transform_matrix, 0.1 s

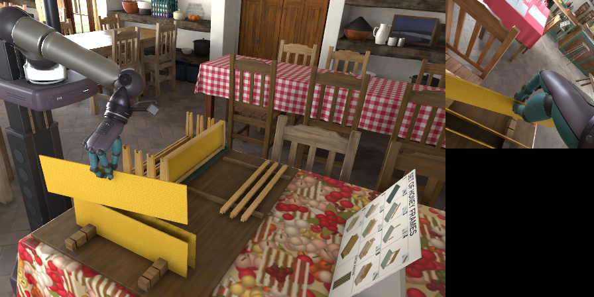R 631 -266 1054, 0 0 -100, 0 -100 0, 0, tips 14 38 124, 23 50 125, 6 54 125, -10 42 56, -22 41 51. Base. Camera 1234 -802 1526, -41 79 -45, 88 48 5
matrix: 1.000 0.004 -0.003 0.631 0.004 -1.000 -0.002 -0.266 -0.003 0.002 -1.000 1.054; gripper: 0.000; thumb: 0.014 0.038 0.124; index: 0.023 0.050 0.125; middle: 0.006 0.054 0.125; ring: -0.010 0.042 0.056; little: -0.022 0.041 0.051
base: 0.000 0.000 0.000

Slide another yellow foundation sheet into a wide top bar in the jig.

matrix: 1.000 0.016 -0.003 0.629 0.016 -1.000 -0.002 -0.261 -0.003 0.002 -1.000 1.057; thumb: 0.017 0.052 0.119; index: 0.022 0.046 0.124; middle: 0.006 0.049 0.122; ring: -0.010 0.043 0.056; little: -0.022 0.042 0.051
